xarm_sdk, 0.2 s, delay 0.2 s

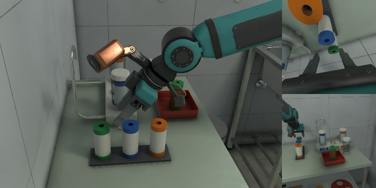R 602 494 140, 45 41 -79, -68 73 -1, 59. Camera 157 878 536, 60 -62 -50, -71 -71 3
arm.set_servo_cartesian([602.2, 493.8, 139.8, -179.5, 37.6, -136.8])
arm.set_gripper_position(457)

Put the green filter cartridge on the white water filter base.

arm.set_servo_cartesian([599.1, 512.3, 137.0, -179.9, 38.1, -136.4])
